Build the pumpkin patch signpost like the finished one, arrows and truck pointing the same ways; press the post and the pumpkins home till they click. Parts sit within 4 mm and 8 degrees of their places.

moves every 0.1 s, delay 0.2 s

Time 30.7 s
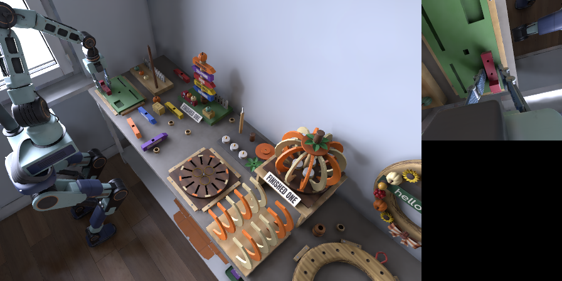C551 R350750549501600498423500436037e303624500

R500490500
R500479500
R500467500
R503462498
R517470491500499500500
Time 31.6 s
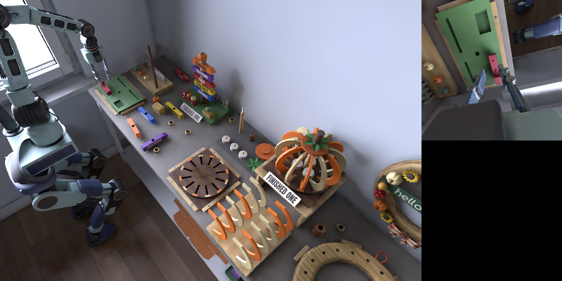C551 R356733546501600499424500435038e306618489

R545506478500498500500
R544506479
R544506480500498499503
R544506479501498499500
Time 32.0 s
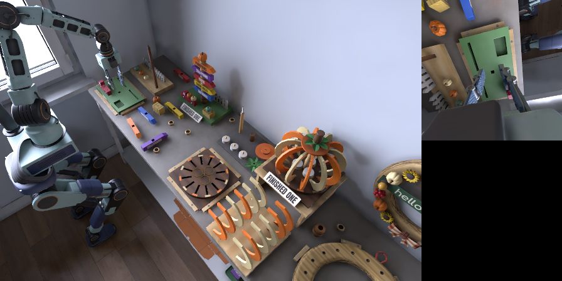C551 R376735536500600499426499433040e315619493

R545506478501498500504
R544505479500498500500e526511512
R545505479500498499500e527513512
R545506478
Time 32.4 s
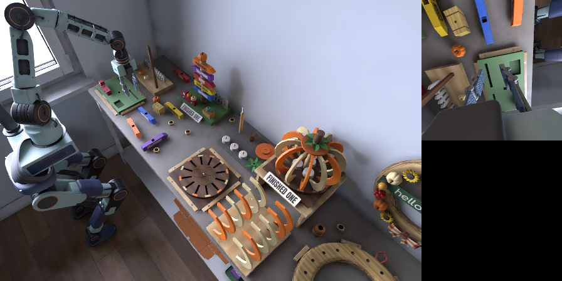C551 R396738527500600500428499431045e326623498

R544506478500498499503
R541505480
R538504482501499499500
R529503487501499499500
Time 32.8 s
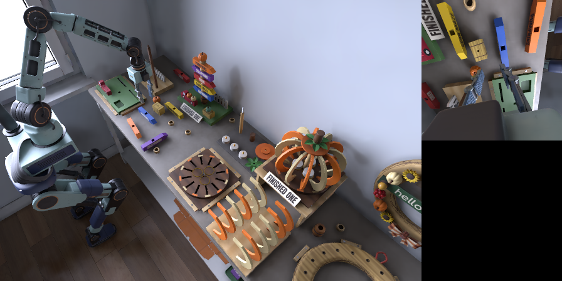C551 R415740518500600499430499428048e339629502

R518502491
R509501496
hold
R500500500500500500500
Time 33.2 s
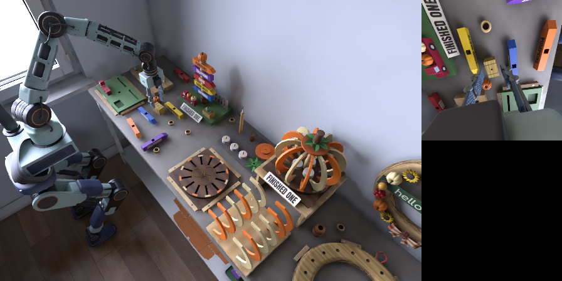C551 R428742511500600500431500427048e349633502

hold
hold
R497507502500499500500
R495514504
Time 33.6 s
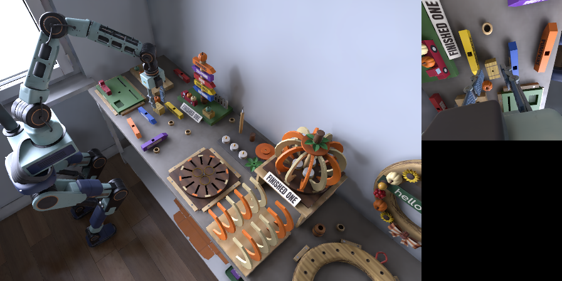C551 R429742511500600500431500427048e350634502

R495519504
R496521503
R499517502
R500514500
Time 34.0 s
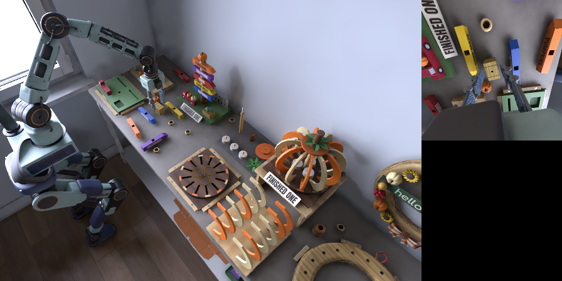C551 R427747512500600500432500427048e350635503

hold
R499502500
hold
R500500501500500500474
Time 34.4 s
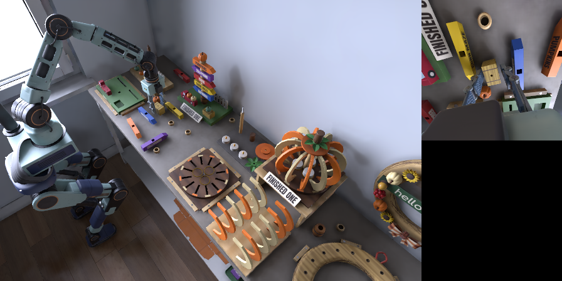C551 R427753512500600500432500427048e352637505

hold
hold
hold
hold
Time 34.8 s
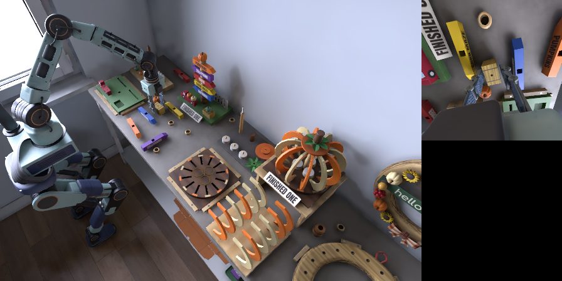C551 R427753513500600500432500427041e352637505

hold
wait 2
R499489500
R497477500
R485470502500501500500
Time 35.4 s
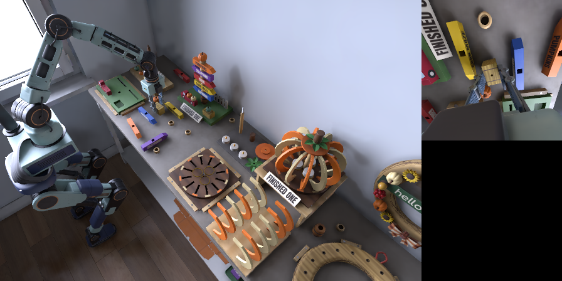C551 R427753513500600500432500427034e352637505

R471469504500502500500e468478492
R458476507499503500500e461478491
R451486509499503500500
R447494509499503501500
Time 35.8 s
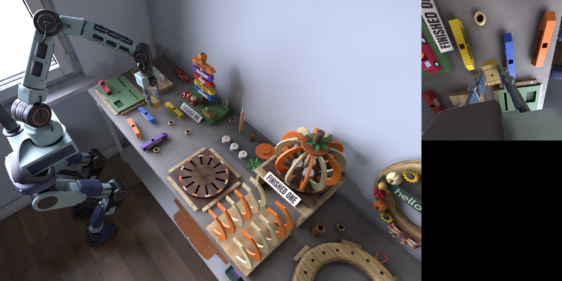C551 R420741514500600501431501428034e343630501

R447498509499503501500
R447500509499503501500
R446501509500504501500
R449504508500504501500
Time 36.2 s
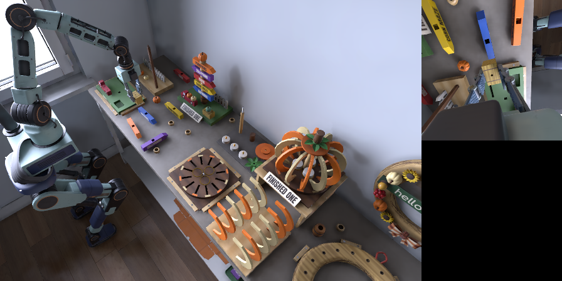C551 R398737518501600500427501431034e326621493

R457508507
R473513505500501501500e490500501
R490516502500501501500e497504512
R498511501
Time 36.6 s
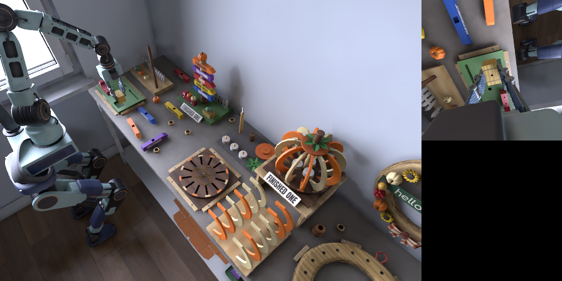C551 R376739521501600499424501435034e316615484

hold
hold
hold
hold
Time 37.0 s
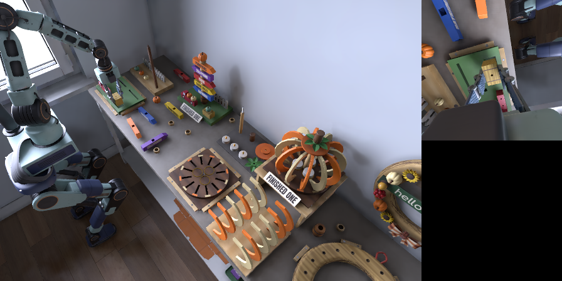C551 R373743522500600499424500436034e315617487

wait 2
R500501500
R500504499
R500506499
R500505500
R500505500
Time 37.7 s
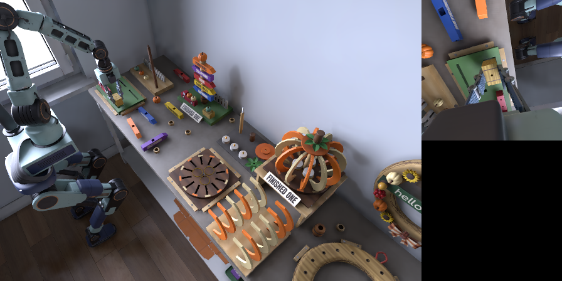C551 R373744521500600499424500435034e315617488

R500505500500500499500
R500505500
R500505500
R500506500
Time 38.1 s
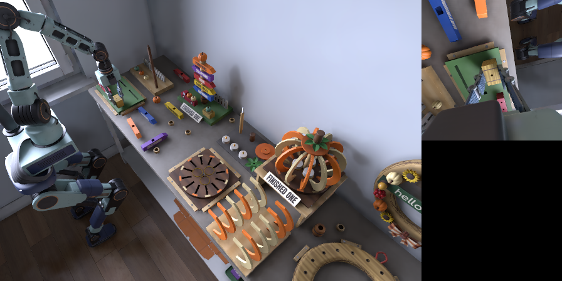C551 R373747521501600499424500435034e316618489

R500506500
R500506500
R500505500
R500504500
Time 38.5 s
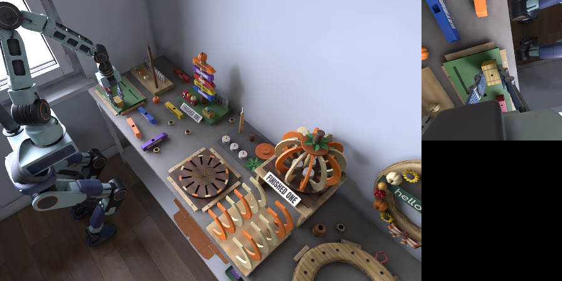C551 R373749521501600499424500435034e316618491

R500500500
hold
hold
hold
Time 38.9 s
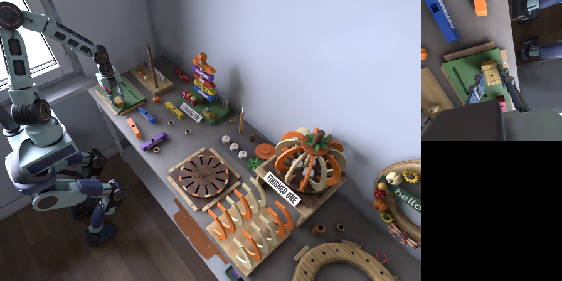C551 R373750521501600499424500435034e316619492

hold
hold
R500500500500500500515
hold
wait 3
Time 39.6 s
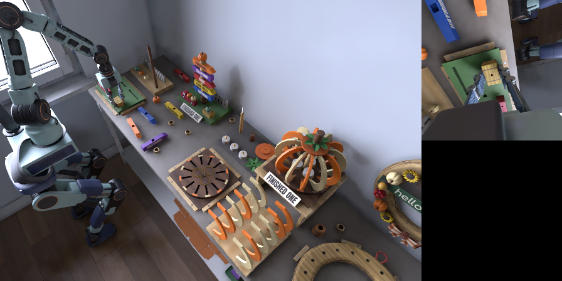C551 R373750521501600499424500435042e316619492

hold
R500490500
R500479500
R500467503
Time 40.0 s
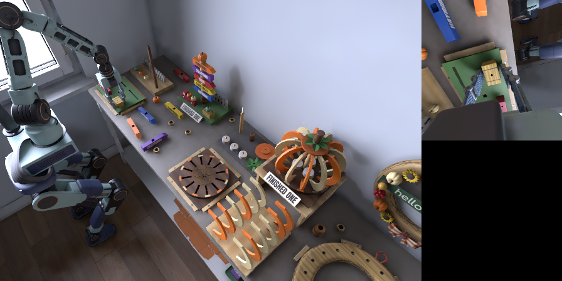C551 R373750521501600499424500435049e316619492

R502463509
R506475524
R509490541499500501497
R510500550499500501500
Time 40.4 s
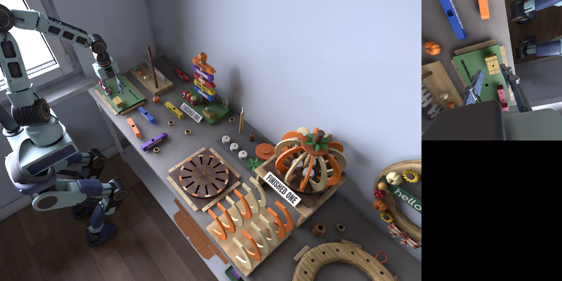C551 R374736524501600500424501435049e314615483

R511503550
R511503549
R511503550501500500497
R511503549
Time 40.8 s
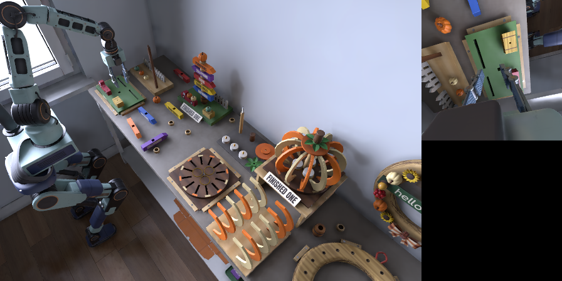C551 R379735545500600498424499435046e315622499

R511503549
R511503550
R511503549502500500496
R510503546
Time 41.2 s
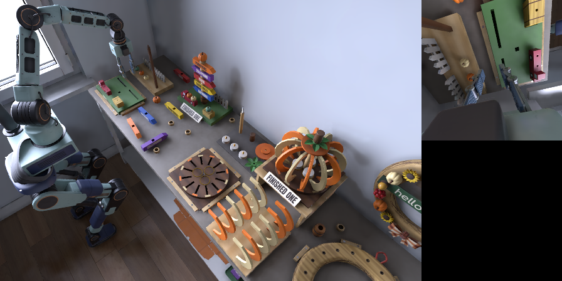C551 R383737567500600498424499435043e319633514

R509502541
R507501531
R505501521
R503500510
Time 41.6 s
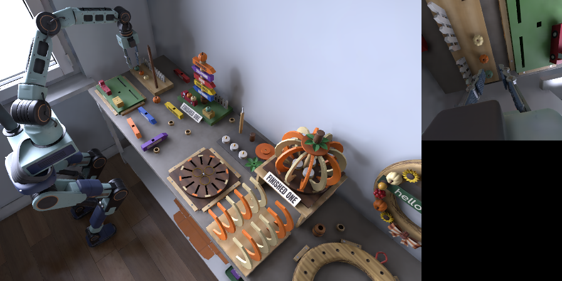C551 R387738587499600499424499435039e327647525

hold
hold
R500500500
hold
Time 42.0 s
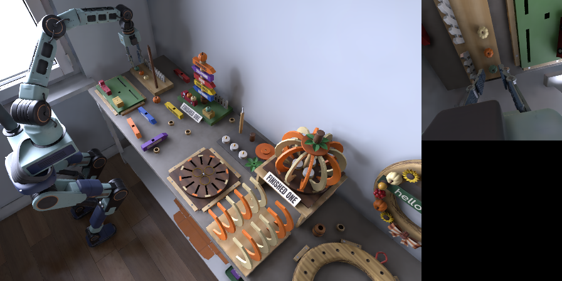C551 R388738590500600500424500435039e329651527

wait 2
R497507503500501500500e496505504
R494514506
R494520506
R496522504
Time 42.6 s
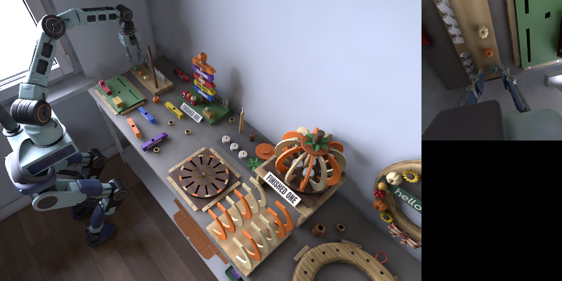C551 R387739591500600500423500436039e329651528

R498520502
R499514501
R500507500
hold
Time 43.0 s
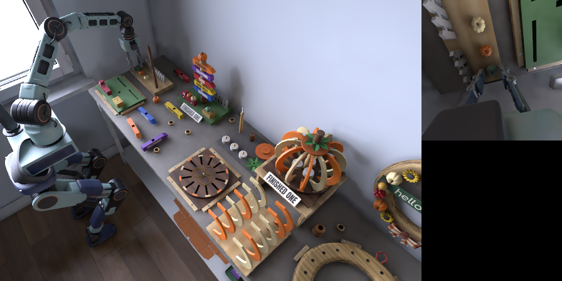C551 R385749593500600500423500436039e328655530

hold
R500500500500500500475
hold
hold
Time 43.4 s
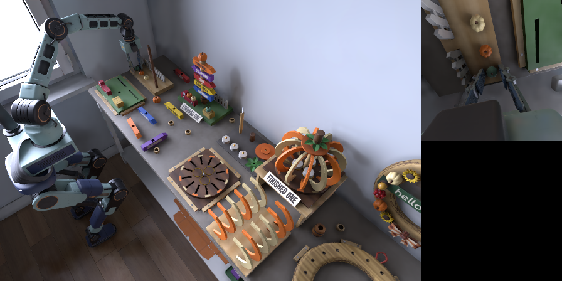C551 R385750593500600500423500436039e328656530

hold
hold
hold
hold
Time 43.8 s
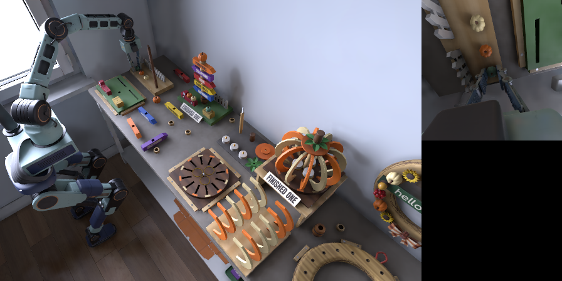C551 R385750593500600500423500436026e328656530

hold
R500490500
R500480499
R499471496
R498469490
R495476473
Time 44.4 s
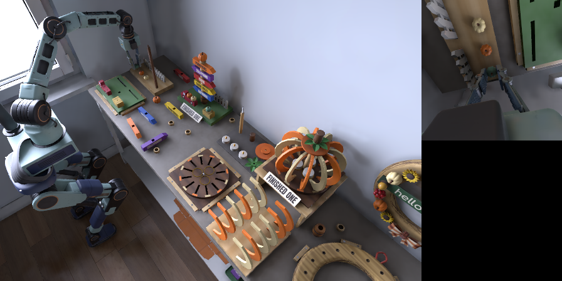C551 R385745593500600500423500436026e328654529

R492487455
R490493447e479465473
R491494446
R490495447
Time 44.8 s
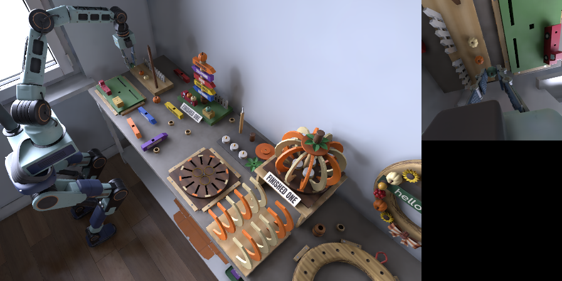C551 R383736578500600501423501436026e323642521

R491495447
R491495447
R491495447
R491495446
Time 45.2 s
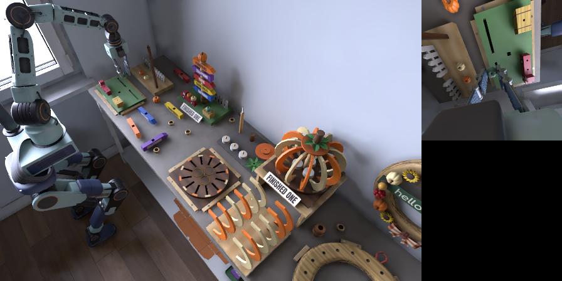C551 R379733555500600501423501436026e316628507

R491496448
R492499451
R493503456
R495510473
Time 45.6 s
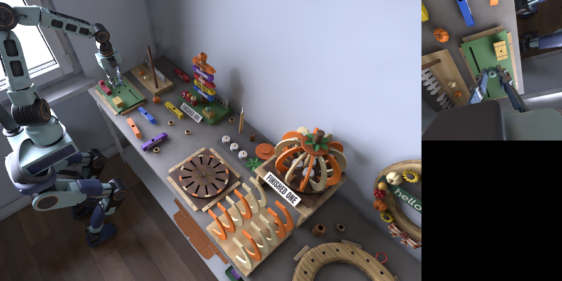C551 R375731531500600501423501436026e314617488

R498515489e498502507
R500511498
hold
hold
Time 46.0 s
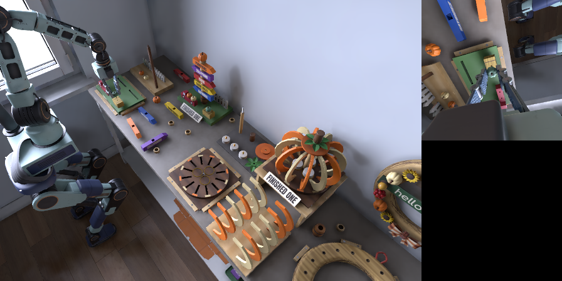C551 R373736521500600500423500436026e315614479

hold
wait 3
R501501501
R501502501500499500500
R501504501
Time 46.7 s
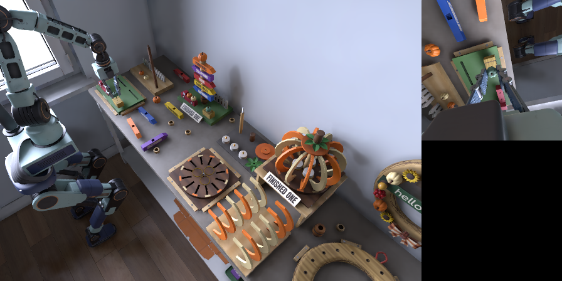C551 R373736521500600500423500436026e314614480

R500505500
R500505500
R500505500
R500506500
